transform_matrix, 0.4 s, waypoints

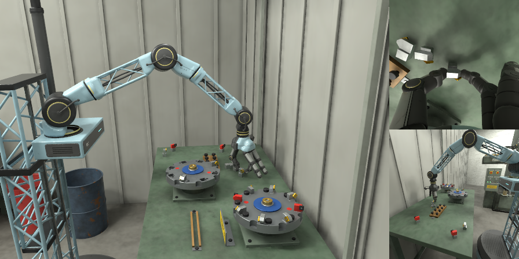R 873 129 895, 0 -1 -100, 72 -69 1, 27, tips 0 -26 175, 30 116 165, 0 24 177, -30 120 161. Base. Camera 631 -1371 1595, 0 95 -31, 100 -1 -3
matrix: 0.690 0.724 0.000 0.873 0.724 -0.690 -0.009 0.129 -0.006 0.006 -1.000 0.895; gripper: 0.027; thumb: 0.000 -0.026 0.175; index: 0.030 0.116 0.165; middle: 0.000 0.024 0.177; ring: -0.030 0.120 0.161
base: 0.000 0.000 0.000

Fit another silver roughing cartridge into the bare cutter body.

matrix: 0.690 0.724 0.001 0.872 0.724 -0.690 -0.009 0.128 -0.006 0.007 -1.000 0.910; gripper: 0.012; thumb: 0.000 -0.003 0.166; index: 0.030 0.109 0.169; middle: 0.000 -0.010 0.162; ring: -0.030 0.107 0.170
